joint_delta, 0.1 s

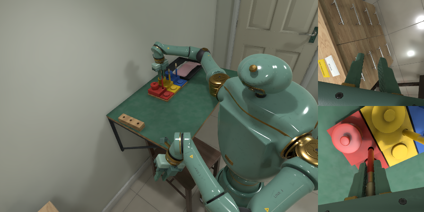R joints 91 113 -72 91 -134 129 6, 221 -669 1093, 0 0 -100, -96 -27 0, 12. L joints 86 15 -72 104 96 -124 26, 516 6 1068, 50 -6 -86, -86 11 -50, 25. Torso joints 337. Base. Camera 590 390 1782, -22 -73 -65, -92 38 -12

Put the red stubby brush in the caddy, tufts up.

R507502488504505490508498 B500500500
